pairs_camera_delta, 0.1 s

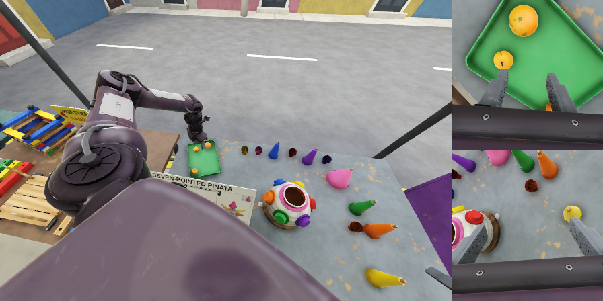R 528 334 347, 15 0 99, 65 76 -10, 110. L -154 -33 878, 0 59 80, 74 54 -40, 50. Base. Head 40 54. Camera 1567, 0 -59 -81

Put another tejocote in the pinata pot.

R: position x=+0 y=+0 z=+0 | L: position x=-29 y=-10 z=+25 rotation rx=+0.2 ry=-2.6 rz=-3.6 | base forward=+0 left=+0 turn_left=+0.0
